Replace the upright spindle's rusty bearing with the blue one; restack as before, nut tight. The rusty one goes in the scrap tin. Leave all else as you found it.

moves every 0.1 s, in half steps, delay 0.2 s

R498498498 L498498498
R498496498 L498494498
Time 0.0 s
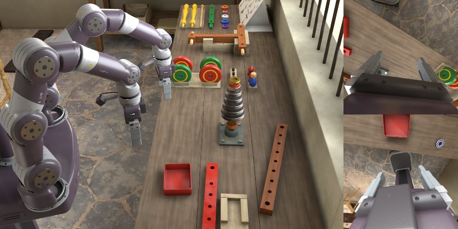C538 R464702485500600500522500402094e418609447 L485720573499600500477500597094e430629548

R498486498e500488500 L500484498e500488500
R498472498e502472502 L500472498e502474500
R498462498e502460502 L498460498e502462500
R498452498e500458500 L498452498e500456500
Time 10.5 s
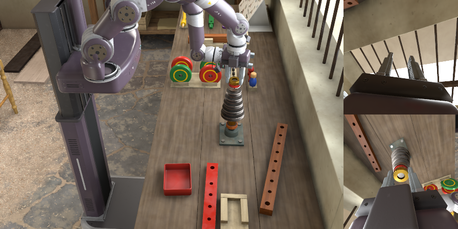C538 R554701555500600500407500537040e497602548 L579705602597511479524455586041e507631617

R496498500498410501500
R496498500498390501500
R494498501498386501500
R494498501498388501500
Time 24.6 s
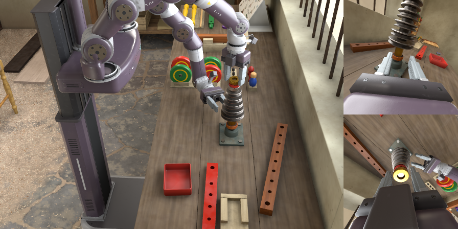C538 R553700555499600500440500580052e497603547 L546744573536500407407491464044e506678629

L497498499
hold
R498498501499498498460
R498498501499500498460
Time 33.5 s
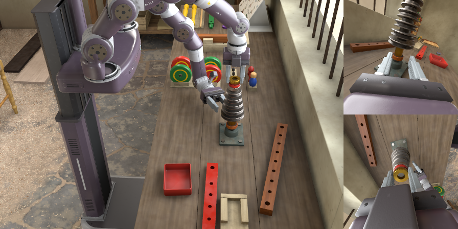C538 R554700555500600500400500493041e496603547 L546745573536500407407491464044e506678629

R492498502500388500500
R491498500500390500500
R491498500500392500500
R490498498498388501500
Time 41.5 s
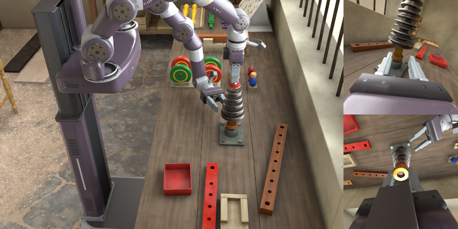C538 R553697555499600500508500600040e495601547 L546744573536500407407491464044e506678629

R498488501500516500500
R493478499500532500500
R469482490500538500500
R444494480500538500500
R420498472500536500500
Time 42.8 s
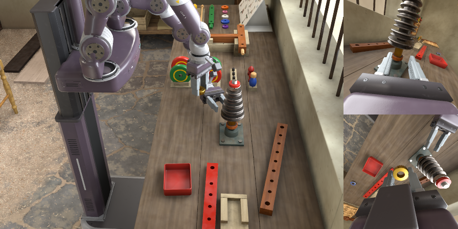C538 R517707542500600500573500569040e482591541 L546744573536500407407491464044e506678629

R496604500499536498500
R498604501499536498500
R498604501501536497500
R500604500501536497500
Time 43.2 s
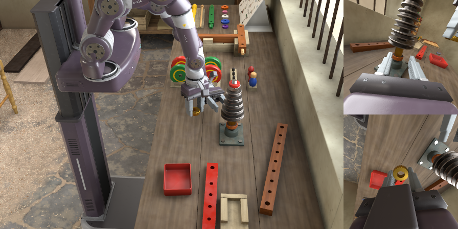C538 R515730541499600500589501546040e494609541 L546744573536500407407491464044e506678629

R500602500499534498500
R500602500499520498500
R498594501
R500564500
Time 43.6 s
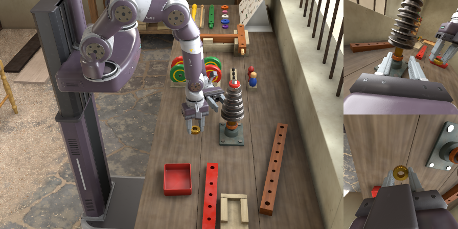C538 R515754541499600500598501522040e502630541 L546744573536500407407491464044e506678629

R500534500502500499514
R500512500
hold
hold
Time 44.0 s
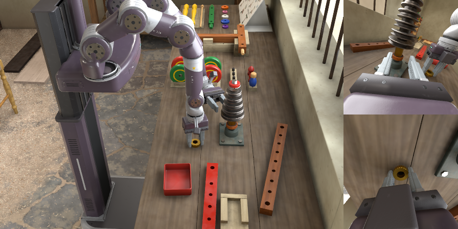C538 R515766541499600500598501520054e503640541 L546744573536500407407491464044e506678629

R501498502
hold
hold
hold
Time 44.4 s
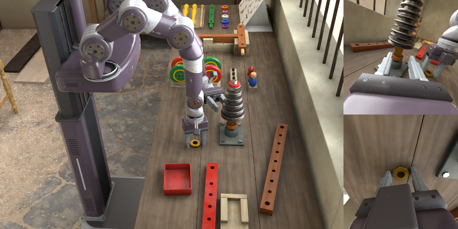C538 R515766541500600501598500521054e503640541 L546744573536500407407491464044e506678629

R497472499500516500503
R497444499500530500505
R498420501500536500500
R498402501500538500500
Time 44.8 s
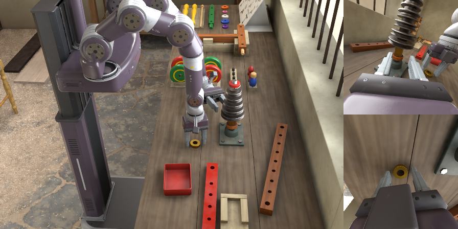C538 R515761541500600501600500510059e503634541 L546744573536500407407491464044e506678629

R497394499500538500500
R497396499498536501500
R500394500499536503500
R498394501501536502500
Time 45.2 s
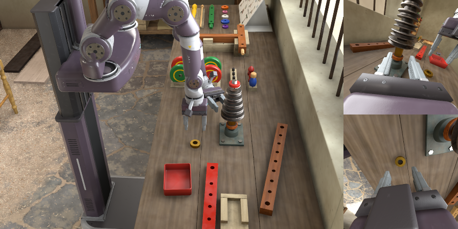C538 R515736541501600500598499478059e498613541 L546744573536500407407491464044e506678629

R498394501501536502500
R500396500501538502500
R511394504500538500500
R522400509499538503500
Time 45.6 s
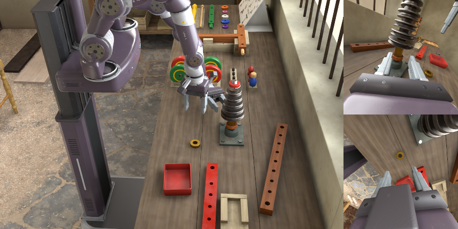C538 R515716542501600501589500455059e487595541 L546744573536500407407491464044e506678629

R544414517499538503500
R565430524500536500500
R582454532500538500500
R592476536501538502500
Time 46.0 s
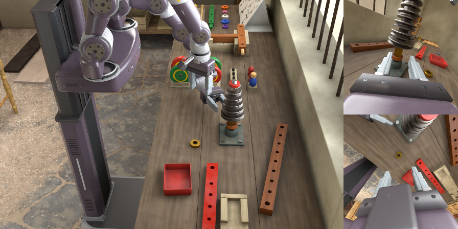C538 R525697545501600500573499432059e480586542 L546744573536500407407491464044e506678629

R596490538500538500500
R592498536502538499500
R576512528501536497500
R552528522501536497500
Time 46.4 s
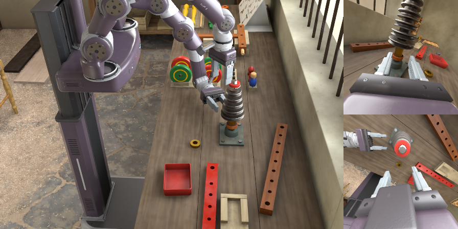C538 R545695553499600500551500414059e491594546 L546744573536500407407491464044e506678629

R526538512501536497500
R508540503501534497500
R499526498499522498500
R497508499
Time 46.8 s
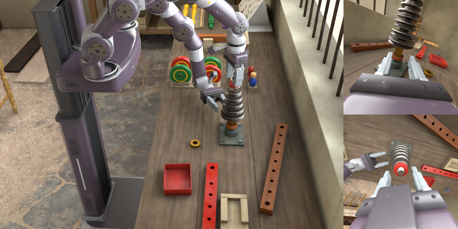C538 R553702555500600500526500403059e498603548 L546744573536500407407491464044e506678629

hold
R498498501502500499460
R497498499502500499460
R497498499500498500460
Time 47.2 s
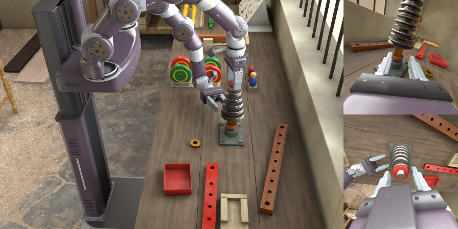C538 R553703555500600500523500403045e498603548 L546744573536500407407491464044e506678629

R497498499500498500490
R498498501500500500490
R497498499500500500490
hold
hold
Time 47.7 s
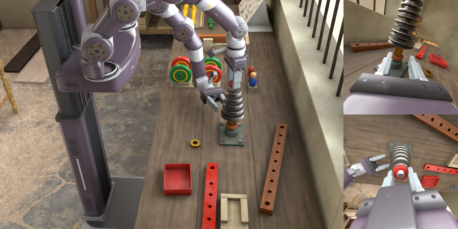C538 R553703555500600500523500403040e498603548 L546744573536500407407491464044e506678629

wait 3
R498480501500502500500
R498462501
R496452500500504500500
R494456496500504500500
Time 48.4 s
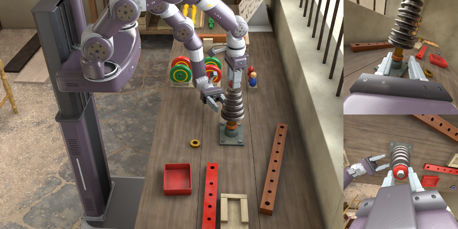C538 R553701555500600500523500403040e497601548 L546744573536500407407491464044e506678629

R481474478500506500500
R463492455500512500500
R446500433500518500500
R435502420500520500500
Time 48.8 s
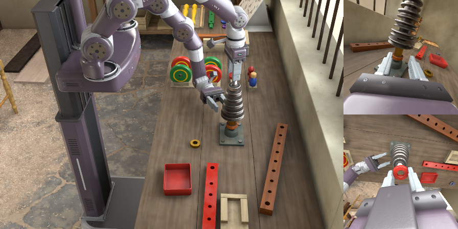C538 R550694552501600500518500402040e492596545 L546744573536500407407491464044e506678629

R431508416500522500500
R433520419498522501500
R442544430499522503500
R453568443499520503500
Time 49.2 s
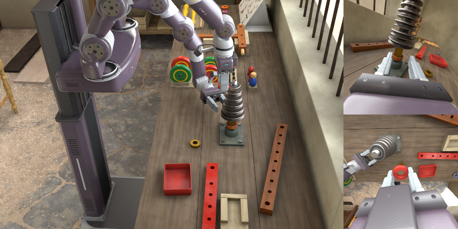C538 R537696535501600501503501400040e485590536 L546744573536500407407491464044e506678629

R466590461498514501500
R482600480497508499500
R492606493499504498500
R497606499499504498500
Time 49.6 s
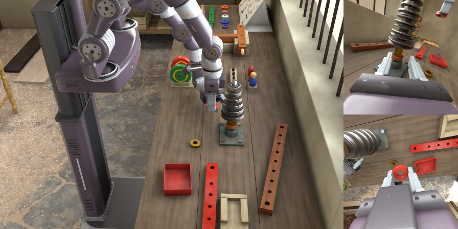C538 R528712525500600500490500401040e491599530 L546744573536500407407491464044e506678629

R498608501
R498608501499502498500
R498608501501502497500
R498606501501502497500
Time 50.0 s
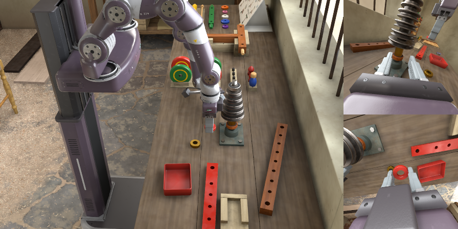C538 R528736524499600500487500401040e501617529 L546744573536500407407491464044e506678629

R498602501499502498500
R498594501
R499568503
R499536503499500498515
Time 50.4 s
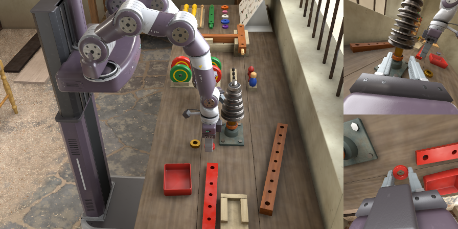C538 R527759524499600500486500401040e506638528 L546744573536501407407491464044e506678629

R498514501
hold
hold
hold
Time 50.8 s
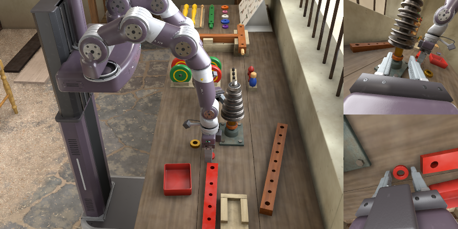C538 R528767524500600500485500401055e506642528 L546744573536500407407491464044e506678629

hold
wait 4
R498470501500500500504
R498440501500500500508
R500414500
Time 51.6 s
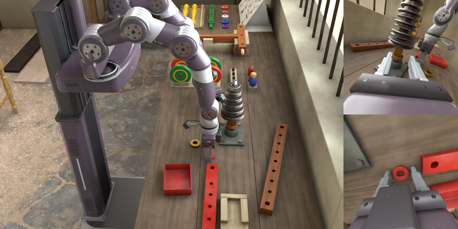C538 R528764524500600500486500401059e506640528 L546744573536500407407491464044e506678629

R498398501
R498388501
R498390501
R500388500
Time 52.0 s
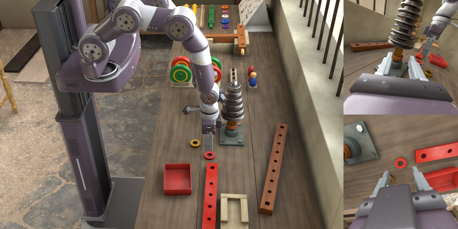C538 R528744524501600500485500401063e502621529 L546744573536500407407491464044e506678629

R500390500
R499388503
R503390505501498502500
R512392516501494502500
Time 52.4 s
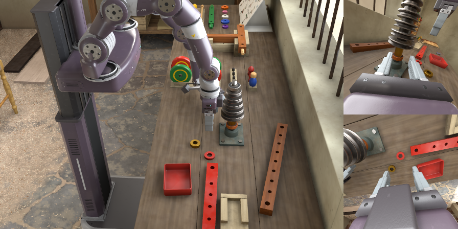C538 R528720524501600500485500401063e493601530 L546744573536500407407491464044e506678629

R523398529501490502500
R538418551500486500500
R552440568500480500500
R563466581501478502500
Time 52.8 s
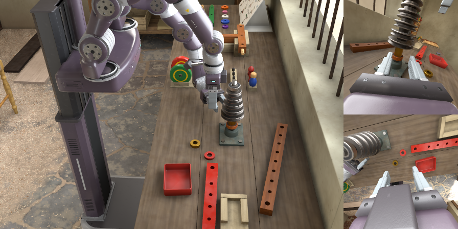C538 R533699531501600500492500400063e485590535 L546744573536500407407491464044e506678629

R567486585501478502500
R567496585500480500500
R562504579502482499500
R538526551502488499500
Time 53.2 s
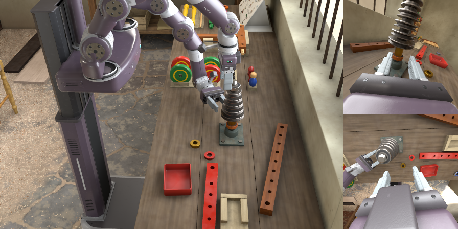C538 R548695548499600499509499400063e492596544 L546744573536500407407491464044e506678629

R515548522501494497500
R503554505
R500546500
R498528501
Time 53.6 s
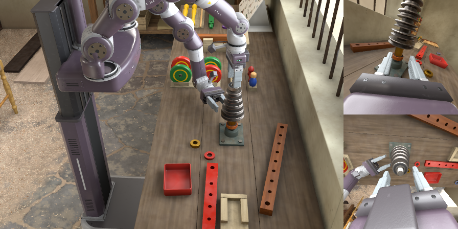C538 R553703555500600499514499401063e498604548 L546744573536500407407491464044e506678629

hold
hold
R497498499500500500460
R497498499500500500460
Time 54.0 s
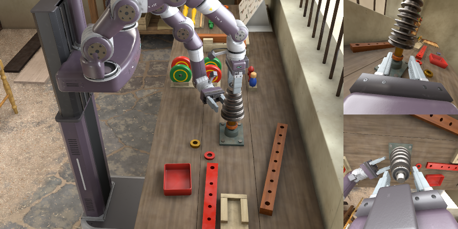C538 R553707555500600500514500401063e499606548 L546744573536500407407491464044e506678629

R499498498502500499460
R497498499502500499490
R497498499500500500490
R497498499500500500490
hold
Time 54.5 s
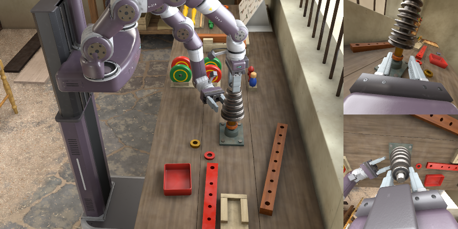C538 R553707555500600500514500401045e499606548 L546744573536500407407491464044e506678629

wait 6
R498498496
hold
hold
hold
R496492497 L500498491
R496484497 L504498485501500497500
R496476497 L509496473503500492500
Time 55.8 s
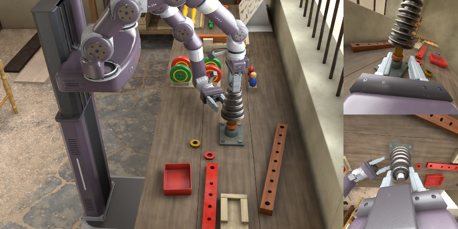C538 R553707555500600500514500401045e499606548 L546744573536500407407491464044e506678628

R496466497 L511496464504500489500
R496458497 L510496460503500492500
R497454499 L508494461503500492500
R497454499 L510494464
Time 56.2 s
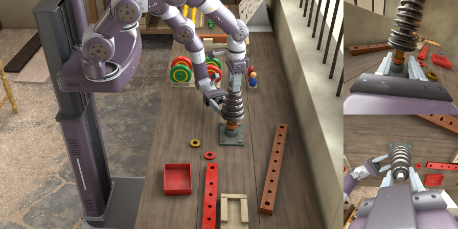C538 R553706555499600500514500401045e498604548 L549745567536500407407496464044e506679623

R499440498 L507498468
R499442498 L508498470
R497450499 L507496472
R495470498 L507498472
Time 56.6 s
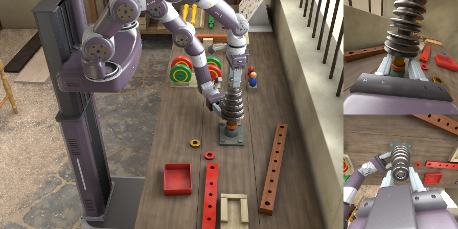C538 R553698555499600500514500401045e495600547 L552744559536500407407499464044e505680618

R500480500 L512498474
R503496501 L508498480
R500498496 L504494489500498500494
R500496473500506500500
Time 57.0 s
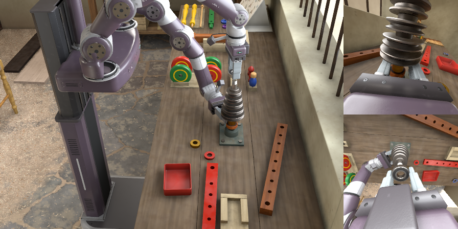C538 R553692555500600500514500401045e494598547 L554744553536500407407499464044e505682615

R503498445500514500500 L497494499502500499462
R503504419500520500500
R505506398499524498500 L495494498
R505512394499524498500
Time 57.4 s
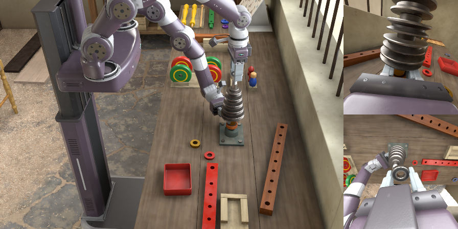C538 R554693547500600500507500400045e495598541 L555744553537501407407500463030e505681615

R506524397499524498500
R506548411497522499500
R504570429497516499500
R502590453500510500500
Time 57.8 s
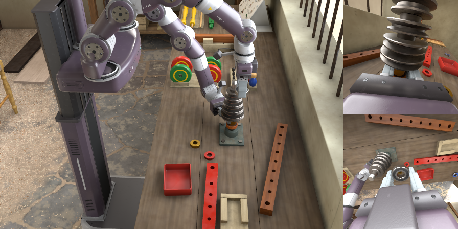C538 R556697524500600501489501401045e498603530 L555744553537501407407499463030e505681615

R500598476499506498500
R498602492
R497606499
R496606502
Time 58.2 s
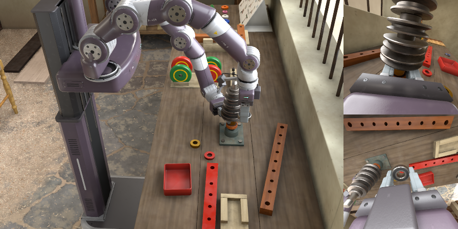C538 R557718515500600500482500402045e505618525 L555744553537501407407499463030e505681615

R495608503
R496606502
R497606504
R497602504
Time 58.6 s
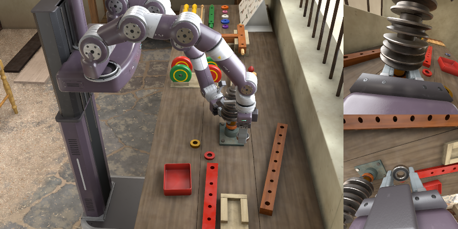C538 R557742515499600500482500402045e509637524 L555744553537501407407499463030e505681615

R497592504 L495494498499502498500
R495566503
R495536503499500498514
R499514503
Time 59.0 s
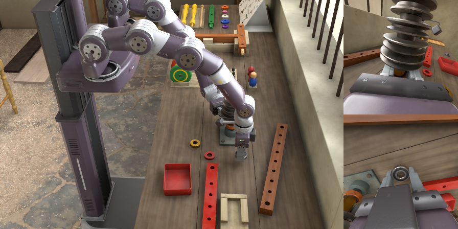C538 R557763515499600500482500402045e509656524 L555744553537501407407500463030e505681615

hold
hold
hold
hold
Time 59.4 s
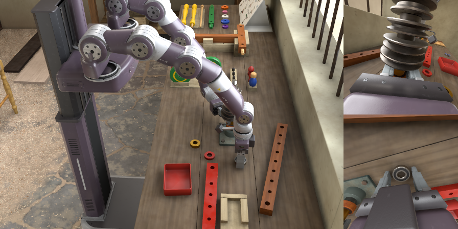C538 R557766515500600500482500402059e509658525 L555744553537500407407499463030e505681615

hold
hold
hold
R496496502
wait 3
R496472500 L495484498
R492444502 L495472498
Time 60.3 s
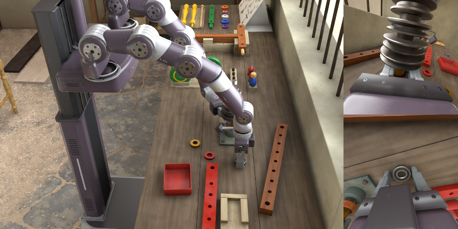C538 R557766515500600500482500402059e509658525 L555744553537500407407499463030e505681615

R475424508 L496446495
R449420518500498500500 L496416495
R423434528500496500500 L496396495
R408456535501494497500 L496394495
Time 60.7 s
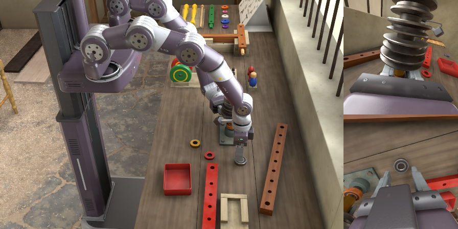C538 R553753517500600500483500402059e509640525 L555738553537502407407499463030e507672614

R413468541499492489500 L496386495
R425470547498490481500 L496384495
R444472549497488475500 L496388495
R462476547497488470500 L496394495
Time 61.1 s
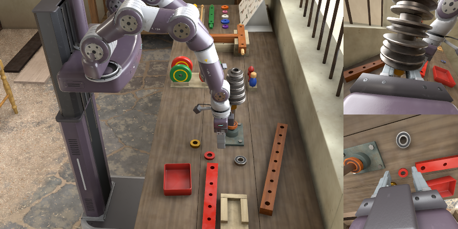C538 R536745526509600499488500401059e502623530 L555718553537502407407499463030e509652614

R479480543499490470500 L496400495
R487482542499490470503 L496410495
R492482539500488467500 L494426496
R494482538502488466500 L494444496
